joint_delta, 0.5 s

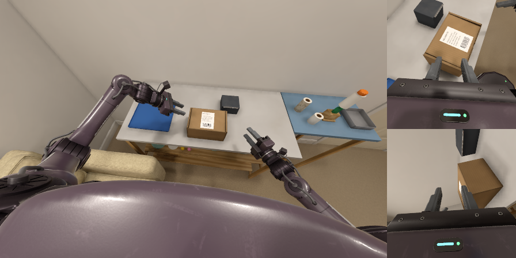R joints -28 52 -15 111 7 13 132, 474 -217 958, 85 50 -16, -19 0 -98, 40. L joints 31 41 -26 92 -72 -5 38, 545 126 1001, 25 -70 -67, -94 -34 0, 40. Torso joints 820. Base. Camera 122 9 1516, 52 7 -85, 13 -99 0

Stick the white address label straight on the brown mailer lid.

L501502501499498501500500 B500500500
